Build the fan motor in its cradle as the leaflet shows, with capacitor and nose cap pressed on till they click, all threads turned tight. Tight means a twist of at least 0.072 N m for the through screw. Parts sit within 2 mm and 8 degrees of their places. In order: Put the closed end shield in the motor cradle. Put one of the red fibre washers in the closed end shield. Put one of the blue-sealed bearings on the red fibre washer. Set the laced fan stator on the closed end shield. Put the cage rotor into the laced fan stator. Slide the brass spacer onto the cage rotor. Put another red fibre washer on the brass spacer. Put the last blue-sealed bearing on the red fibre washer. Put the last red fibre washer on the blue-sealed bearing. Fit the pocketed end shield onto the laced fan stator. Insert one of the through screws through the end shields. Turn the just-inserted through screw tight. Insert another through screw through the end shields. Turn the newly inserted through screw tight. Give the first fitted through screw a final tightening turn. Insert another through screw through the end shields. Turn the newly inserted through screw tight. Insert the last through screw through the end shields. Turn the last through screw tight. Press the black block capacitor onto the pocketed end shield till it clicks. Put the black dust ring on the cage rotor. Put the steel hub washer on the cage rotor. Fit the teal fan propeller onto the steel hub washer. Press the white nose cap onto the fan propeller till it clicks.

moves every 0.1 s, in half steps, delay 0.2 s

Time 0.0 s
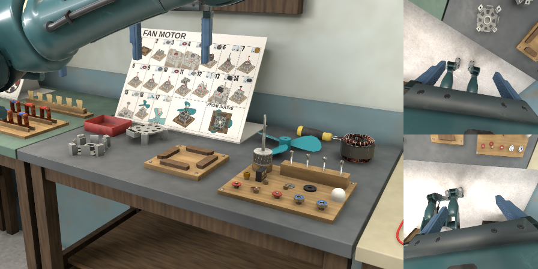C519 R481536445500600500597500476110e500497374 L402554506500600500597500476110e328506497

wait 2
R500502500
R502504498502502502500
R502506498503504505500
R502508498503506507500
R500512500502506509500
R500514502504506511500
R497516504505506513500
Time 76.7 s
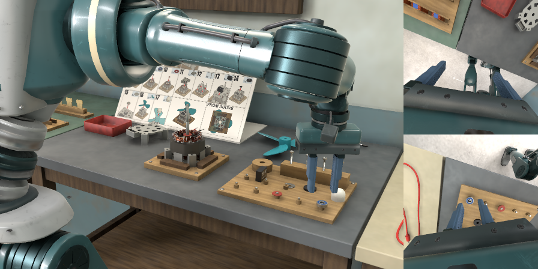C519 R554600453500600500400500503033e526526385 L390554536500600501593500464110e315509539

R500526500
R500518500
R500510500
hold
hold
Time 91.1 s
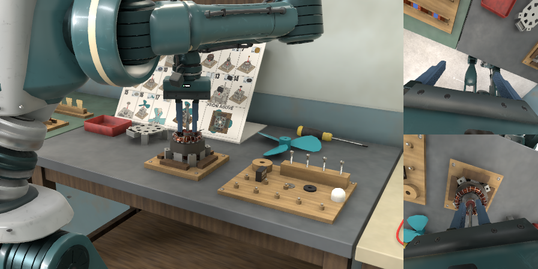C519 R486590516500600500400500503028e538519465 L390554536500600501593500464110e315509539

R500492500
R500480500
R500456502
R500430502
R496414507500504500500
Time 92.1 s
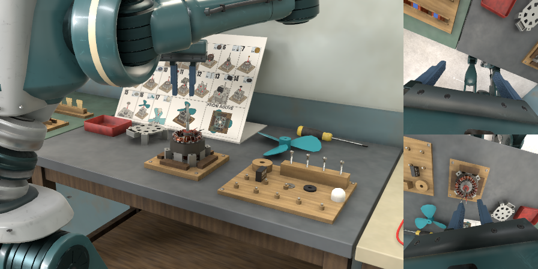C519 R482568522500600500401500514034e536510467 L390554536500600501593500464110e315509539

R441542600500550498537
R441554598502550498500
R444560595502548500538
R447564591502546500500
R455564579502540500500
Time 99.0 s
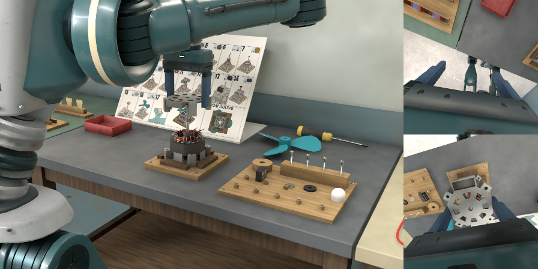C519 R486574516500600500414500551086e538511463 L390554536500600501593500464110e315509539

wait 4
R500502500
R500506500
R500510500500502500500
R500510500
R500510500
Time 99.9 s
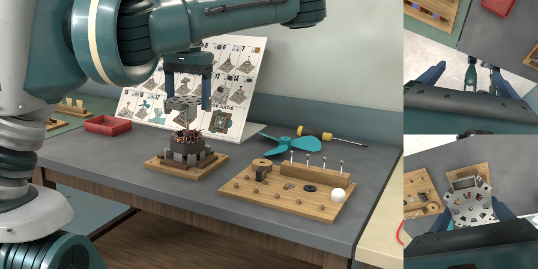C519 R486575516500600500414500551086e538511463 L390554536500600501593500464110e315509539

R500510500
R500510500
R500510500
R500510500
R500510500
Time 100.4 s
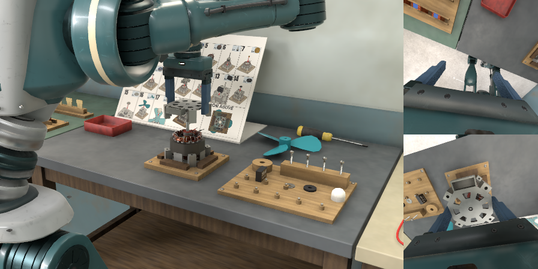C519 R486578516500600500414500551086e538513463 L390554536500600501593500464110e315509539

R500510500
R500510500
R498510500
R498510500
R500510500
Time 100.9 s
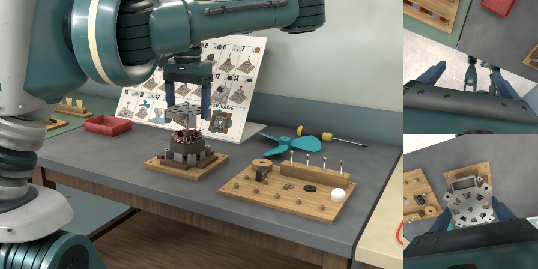C519 R486581516500600500414500551086e538514463 L390554536500600501593500464110e315509539

R502510500
R500510500
R500512500
R500512500
R500510500
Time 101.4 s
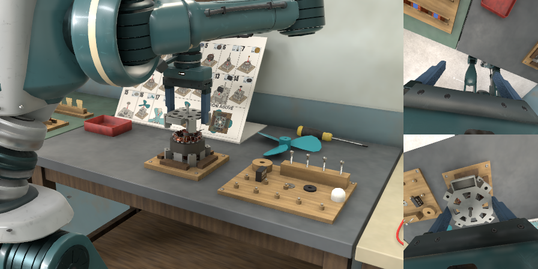C519 R486583516500600500414500551086e538515464 L390554536500600501593500464110e315509539

R500508500
R500510500
R500510500
R500510500
R500510500
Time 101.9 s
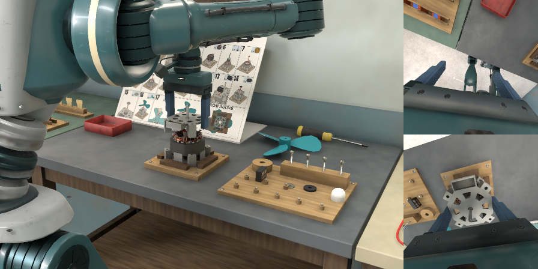C519 R486586516500600500414500551086e538517464 L390554536500600501593500464110e315509539

R498512500
R498510500
R500510500e500500502
R500510500e500496502
R500510500
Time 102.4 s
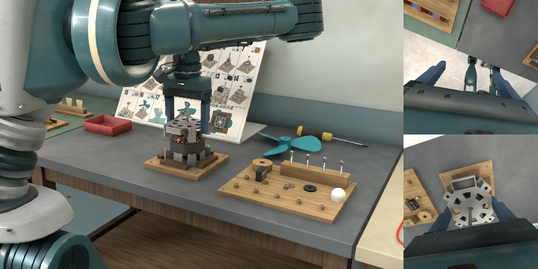C519 R486589516500600500414500551086e538518465 L390554536500600501593500464110e315509539

R500510500
R500510500
R500510500
R500510500
R500510500
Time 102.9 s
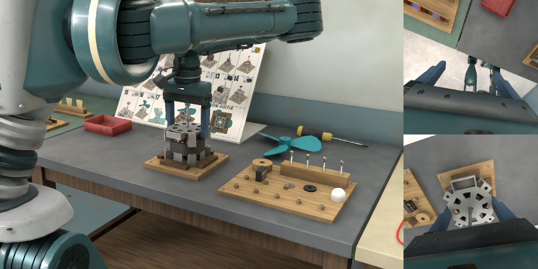C519 R486592516500600500414500551086e538518465 L390554536500600501593500464110e315509539

R500500500
hold
hold
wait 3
R500500500500500500510
hold
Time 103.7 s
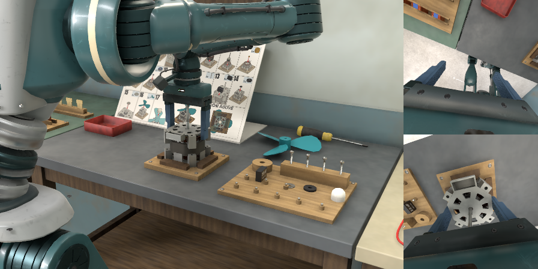C519 R486593516500600500414500551086e538519466 L390554536500600501593500464110e315509539

hold
hold
hold
R500490500
R500476500
R502452500500498500500
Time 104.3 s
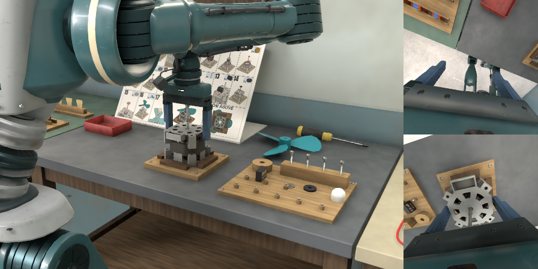C519 R486593516500600500414500551096e538519466 L390554536500600501593500464110e315509539

R504430499500496500487
R515408495500484500500
R533400488500470500481
R557414479498448500500
R580440469498426500485
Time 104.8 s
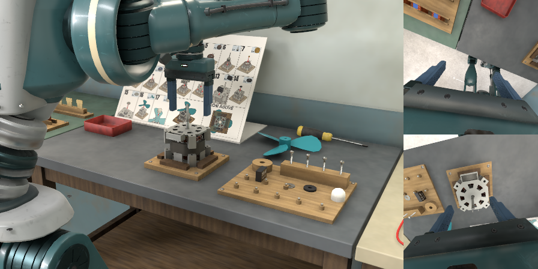C519 R488576515500600501410500544079e539513462 L390554537500600501593500464110e315509539

R595472466498412502500e515504415
R601498465498406500484
R599520463498406500500
R599534463498406500484
R599544463500404500500
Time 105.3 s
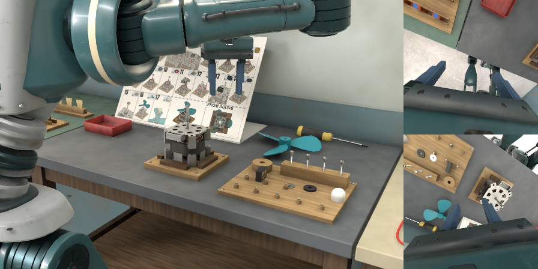C519 R511566508500600500403500474047e543512442 L390554536500600501593500464110e315509539

R599552463500404500484
R595558464500410500500
R590560467498414500500
R573554474500430500500
R553546480500448500500
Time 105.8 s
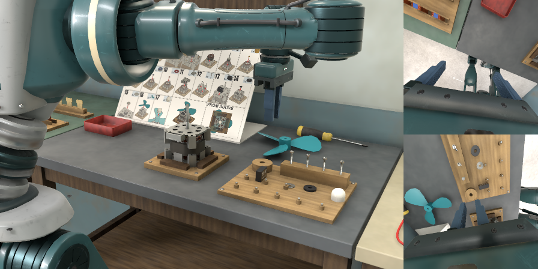C519 R537579499499600500454500411022e543520425 L390554536500600501593500464110e315509539

R529536488500470498500
R511528496500488498500
R502516500
hold
hold
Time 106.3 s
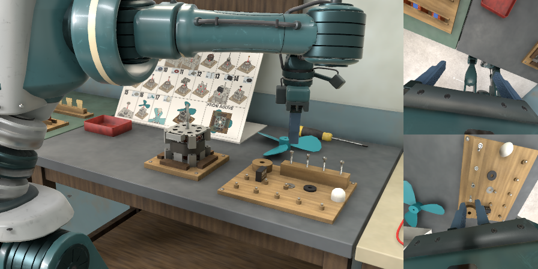C519 R547589495500600500486500401022e543522421 L390554536500600501593500464110e315509539

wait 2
R498508500
R496516499
R498522500
R500524500
R500522500
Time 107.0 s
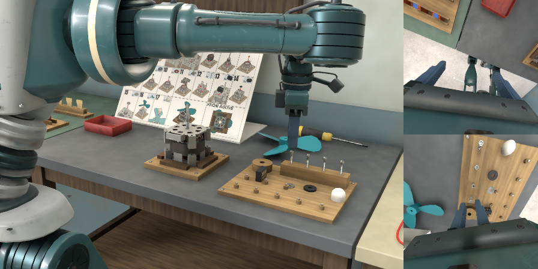C519 R546591495500600500485500401022e543522422 L390554536500600501593500464110e315509539

R500516500
R500508500
hold
hold
R500500500500500500478
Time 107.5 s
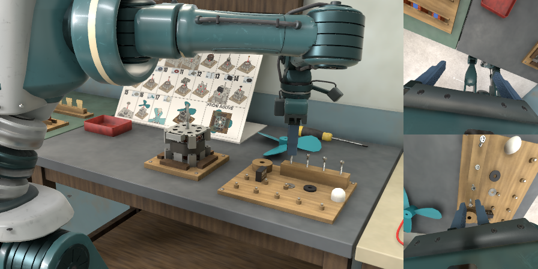C519 R546595495500600500485500401022e543523422 L390554536500600501593500464110e315509539

hold
hold
hold
hold
hold
hold
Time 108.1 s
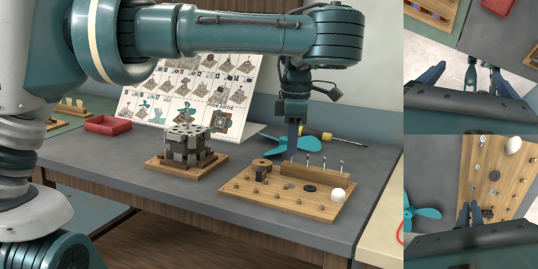C519 R546595495500600500485500401008e543523423 L390554536500600501593500464110e315509539

hold
R500486500
R500468500
R500442500
R496420501500496500500
R480412510500478500500
R461418523498456500500e502482521
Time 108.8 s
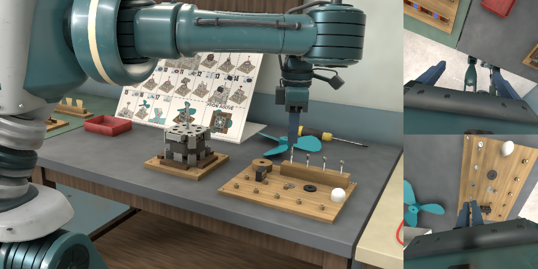C519 R546587495500600500486500401008e543522421 L390554536500600501593500464110e315509539

R438438534498430500500e504478540
R420456543500410502500e506478550
R411472547500402502500
R409480547500400502500
R409488547500400500500
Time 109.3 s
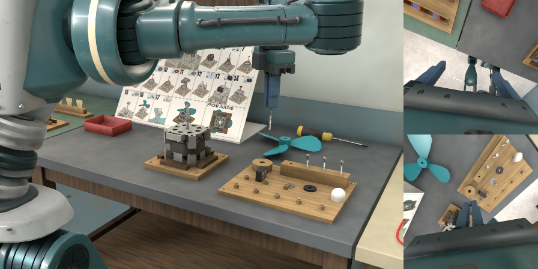C519 R531569503500600500542500409008e544518427 L390554536500600501593500464110e315509539

R409494547500400500500
R411498545500402502500e492482578
R416502542500408502500
R431506537500424500500
R447512528500442500500
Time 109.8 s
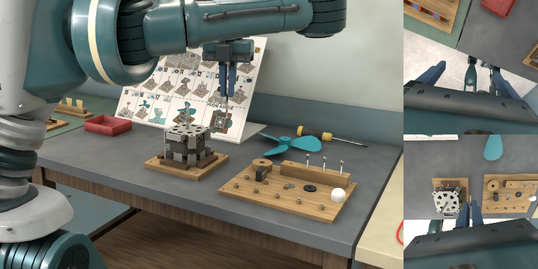C519 R507567514500600500597500477008e543514446 L390554537500600501593500464110e315509539

R472516515500466502500
R491520504
R500514500
R500506500
hold
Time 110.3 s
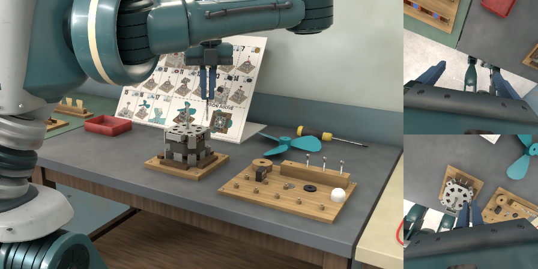C519 R498571519500600500599500513008e540513457 L390554536500600501593500464110e315509539

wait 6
R502502500
R502506498
R502510498
R502510498
R502510500
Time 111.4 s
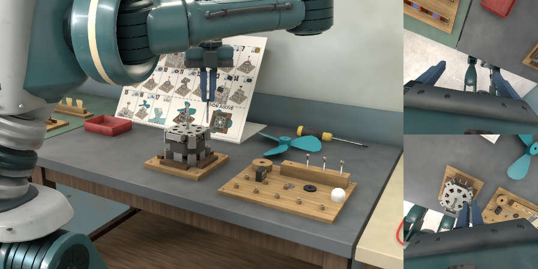C519 R498572519500600500599500513008e541514457 L390554536500600501593500464110e315509539

R502508500
R502508502
R502506502
R500508502
R500510500
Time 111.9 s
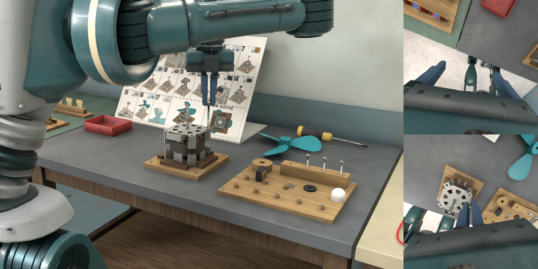C519 R499574519500600500599500513008e541515457 L390554536500600501593500464110e315509539

R498512500
R500500500
hold
R502500500500500500500
R500500498
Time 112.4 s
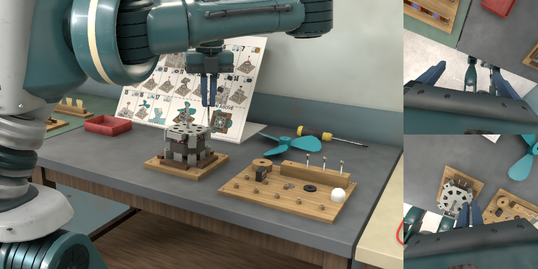C519 R499575519500600500599500513008e541515457 L390554536500600501593500464110e315509539

hold
R500500500
R500498500
R500494500
R500492500
hold
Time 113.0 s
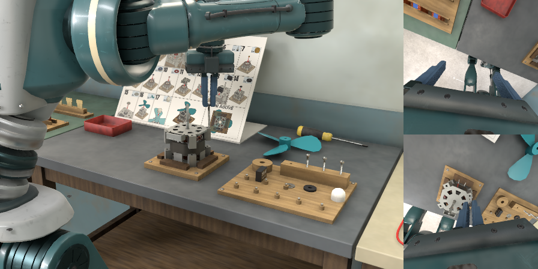C519 R499575519500600500599500513008e541515457 L390554536500600501593500464110e315509539

hold
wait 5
R494500499
R490500498
R492500498
hold
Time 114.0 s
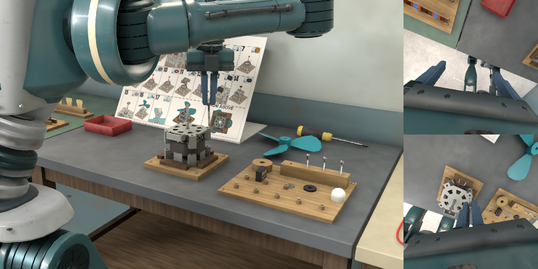C519 R498574519500600500599500513008e541515457 L390554536500600501593500464110e315509539

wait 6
R502498500
R502498498
hold
R500500500
R500504502
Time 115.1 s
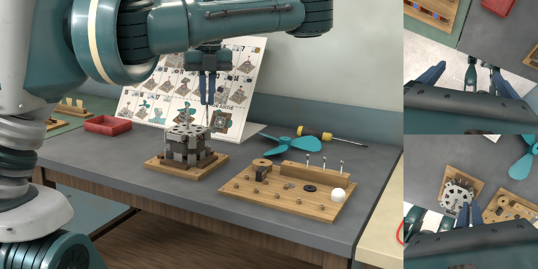C519 R498574519500600500599500513008e541515457 L390554536500600501593500464110e315509539

R500506502
R500508502
R500508502
R500510500
R500512500
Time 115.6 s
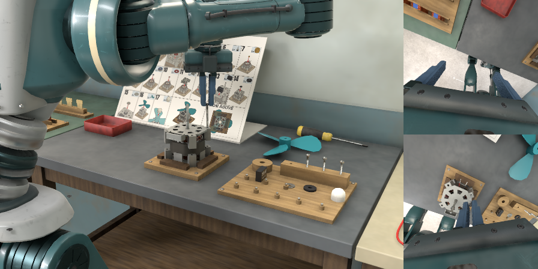C519 R498575519500600500599500513008e541515458 L390554536500600501593500464110e315509539

R500512500
R500510500
R500510500
R500510500
R502510500
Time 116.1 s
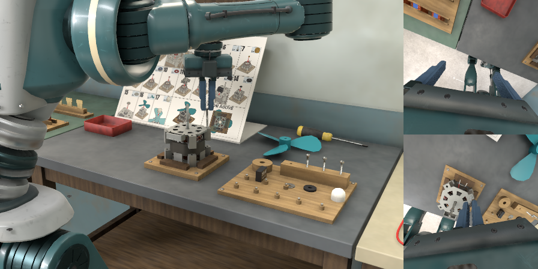C519 R498577519500600500599500513008e541516458 L390554536500600501593500464110e315509539

R502512500
R500512500
R500510500
R500510500
R500512500
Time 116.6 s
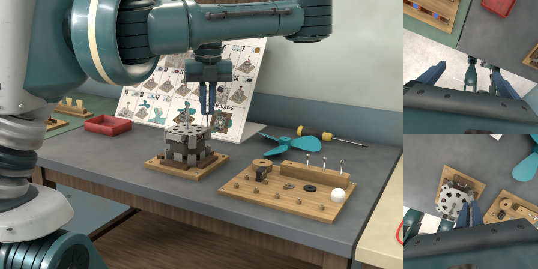C519 R498581519500600500599500513008e541518458 L390554536500600501593500464110e315509539

R500512500
R500510500
R500510500
R500510500
R500512500
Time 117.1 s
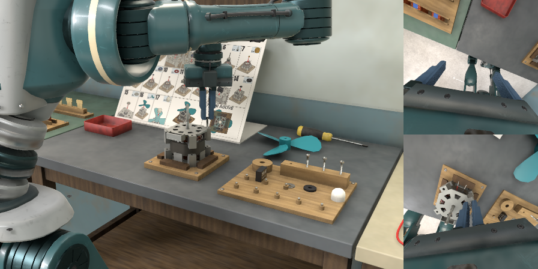C519 R498583519500600500599500513008e541519458 L390554536500600501593500464110e315509539

R500512500
R500510500
R500510500
R500512500
R500512500
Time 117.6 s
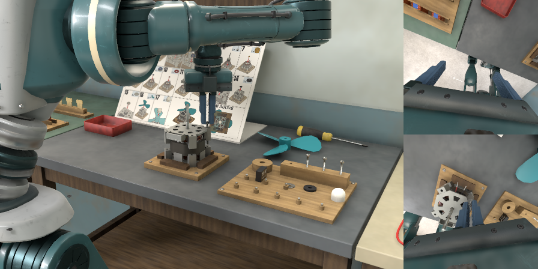C519 R498586519500600500599500513008e541520459 L390554536500600501593500464110e315509539

R498510500
R500500500
hold
hold
hold
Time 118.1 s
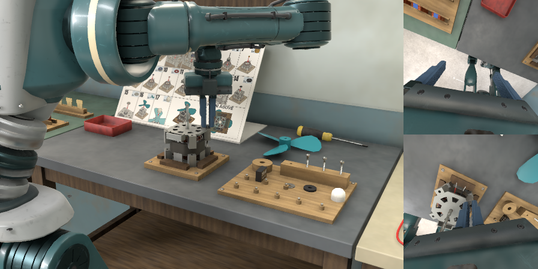C519 R498588519500600500599500512008e541521459 L390554536500600501593500464110e315509539

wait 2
R498500500500508500500
R498502500500542500500
R498502500500576500500
R498504500500594500500
R498504500502598500500
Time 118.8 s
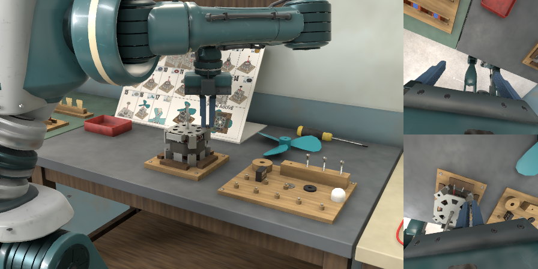C519 R498588519500600500600500493008e541521459 L390554536500600501593500464110e315509539

R498502500502598500500
R498502500500598500500
R498504500500596500500
R498502502500596500500
R498502502502598500500
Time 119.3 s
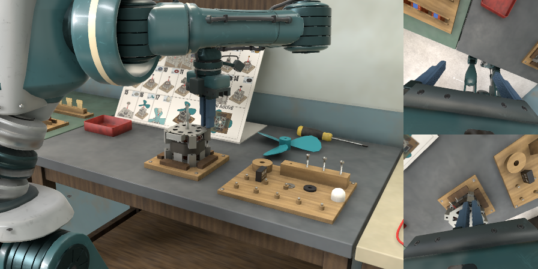C519 R498588519500600500558500418008e541522458 L390554536500600501593500464110e315509539

R498502502502598500500
R498502502502598500500
R498504502502598500500
R498504502502596500500
R498502502502596500500
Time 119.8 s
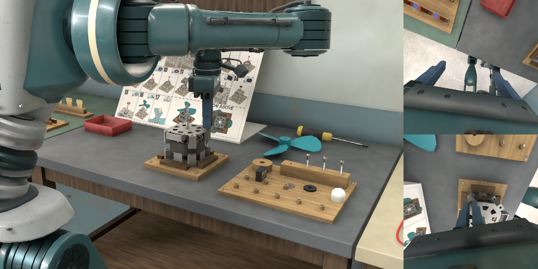C519 R498588519500600500473500404008e541524458 L390554536500600501593500464110e315509539

R498502502502598500500
R498502502502598500500
R498502502502598500500
R498504502502598500500
R498504502502596500500
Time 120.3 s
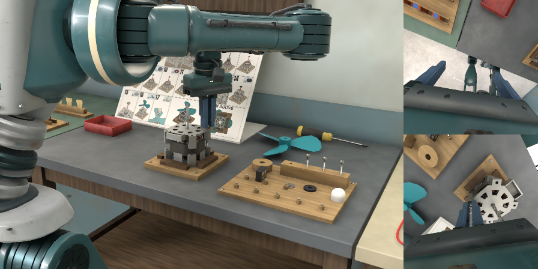C519 R498588519500600500408500460008e541526458 L390554536500600501593500464110e315509539

R498502502502596500500
R498502502500596500500
R498502502500598500500
R498502502502598500500
R498502502502598500500
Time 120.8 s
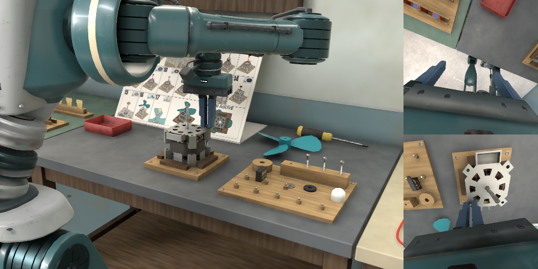C519 R498588519500600499411500545008e541527458 L390554536500600501593500464110e315509539

R498502502502598500500
R498504502502596500500
R498502502502598500500
R498502502500598500500
R498504502500598500500
